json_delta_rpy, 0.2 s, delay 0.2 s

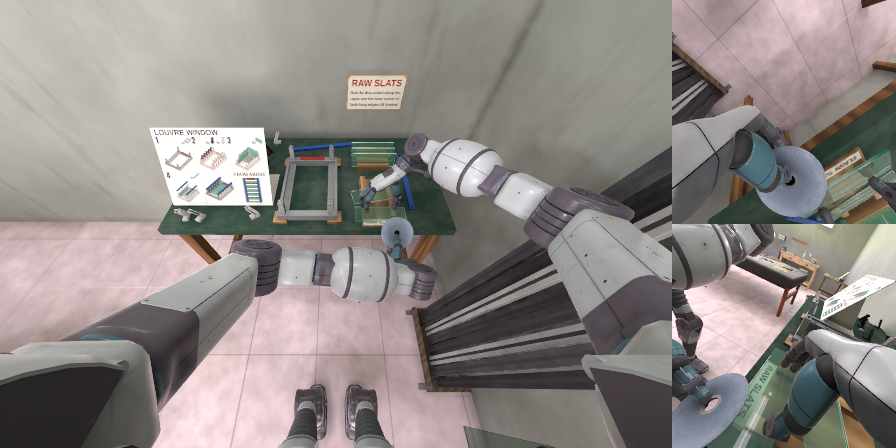R 685 -172 49, -20 0 -98, -11 99 3, 89, tips 24 2 153, 34 111 155, 10 111 153. L 564 -226 -14, 99 -7 -8, 8 -3 100, 2, tips 17 -43 153, 35 -68 155, 9 -63 153. Base. Head 0 54. Camera 111 -1 726, 58 0 -81, 0 -100 0

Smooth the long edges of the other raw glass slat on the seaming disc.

{"right": {"grip": 0.72}, "left": {"position": {"x": 0.6, "y": 40.4, "z": 1.5}, "rotation": {"roll": 0.0, "pitch": 0.0, "yaw": -0.4}, "grip": 0.00, "thumb": {"thumb_x": 1.4, "thumb_y": -0.4, "thumb_z": 0.2}, "middle": {"middle_x": -0.7, "middle_y": 1.4, "middle_z": -1.0}}}
